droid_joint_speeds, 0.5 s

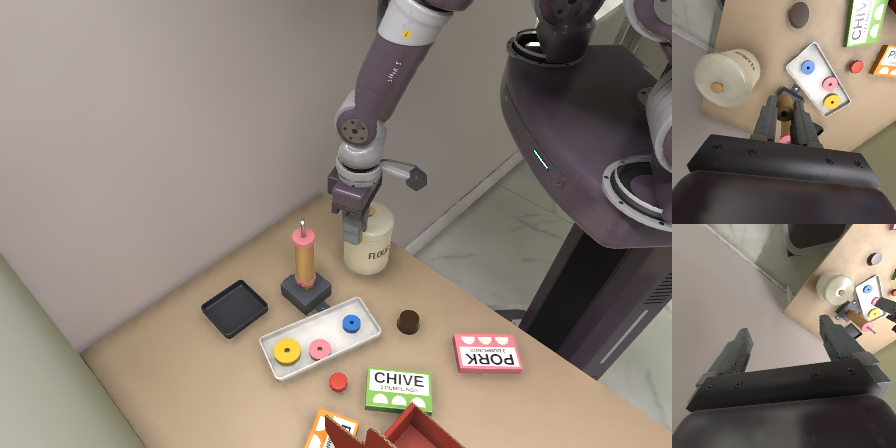R joints 12 -5 24 119 0 42 -12, 333 -246 406, 0 0 -100, 0 100 0, 94. L joints -23 35 34 91 0 21 -5, 411 43 202, 0 0 -100, 46 89 0, 23. Torso joints 736. Base. Camera 488 588 783, -5 -69 -72, -100 6 1

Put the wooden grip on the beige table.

[0.00, 0.00, 0.00, 0.00, 0.00, 0.00, 0.00, 0.00, -0.08, 0.35, 0.28, -0.07, -0.06, -0.56, -0.19, 0.82, 0.000, 0.000, 0.000, 0.000]
